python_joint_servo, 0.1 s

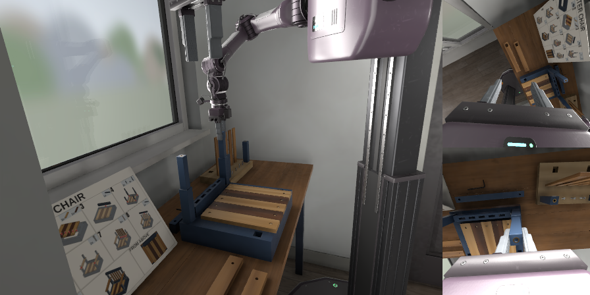R joints 90 67 -122 109 -59 -10 -17, 386 -330 285, 0 0 -100, -57 -82 0, 24. L joints 135 38 -129 98 -77 32 -13, 503 237 576, 0 -1 -100, 43 -90 0, 63. Torso joints 946. Base. Camera 559 696 546, -15 -95 -29, -98 18 -7
right.servo_j([1.570, 1.178, -2.132, 1.896, -1.030, -0.176, -0.294])
right.gripper.move(0.024)
left.servo_j([2.355, 0.670, -2.254, 1.707, -1.347, 0.564, -0.232])
left.gripper.move(0.063)
torso.move(0.946)
base.move(0.000, 0.000, 0.000)

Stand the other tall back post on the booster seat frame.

right.servo_j([1.560, 1.174, -2.134, 1.891, -1.019, -0.181, -0.295])
right.gripper.move(0.000)
